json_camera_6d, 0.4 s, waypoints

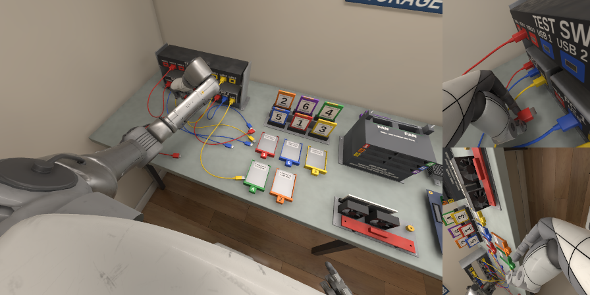R 275 307 453, -43 -87 23, 22 14 97, 9, tips 16 33 135, 16 68 135, 7 47 80, -11 44 71. L -172 -236 874, 4 42 91, 94 29 -17, 4, tips 16 -36 134, 17 -66 135, 7 -48 67, -11 -46 60. Base. Head 22 55. Camera 636, 0 -57 -82
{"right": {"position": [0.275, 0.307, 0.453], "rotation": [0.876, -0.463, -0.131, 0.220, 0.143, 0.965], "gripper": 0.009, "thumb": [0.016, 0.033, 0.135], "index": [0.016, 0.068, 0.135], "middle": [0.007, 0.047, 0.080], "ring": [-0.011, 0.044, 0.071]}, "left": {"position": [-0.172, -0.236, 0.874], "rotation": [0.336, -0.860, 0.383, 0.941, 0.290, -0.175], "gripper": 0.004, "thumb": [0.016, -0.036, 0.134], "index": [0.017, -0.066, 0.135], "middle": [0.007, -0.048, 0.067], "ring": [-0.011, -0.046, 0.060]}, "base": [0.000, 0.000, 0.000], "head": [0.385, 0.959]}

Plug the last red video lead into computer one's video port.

{"right": {"position": [0.275, 0.307, 0.453], "rotation": [0.876, -0.464, -0.132, 0.220, 0.143, 0.965], "gripper": 0.009, "thumb": [0.015, 0.032, 0.134], "index": [0.016, 0.068, 0.135], "middle": [0.007, 0.047, 0.080], "ring": [-0.011, 0.044, 0.071]}, "left": {"position": [-0.173, -0.236, 0.874], "rotation": [0.338, -0.859, 0.385, 0.940, 0.292, -0.175], "gripper": 0.000, "thumb": [0.022, -0.079, 0.112], "index": [0.026, -0.023, 0.111], "middle": [0.007, -0.048, 0.067], "ring": [-0.011, -0.046, 0.060]}, "base": [0.000, 0.000, 0.000], "head": [0.384, 0.959]}
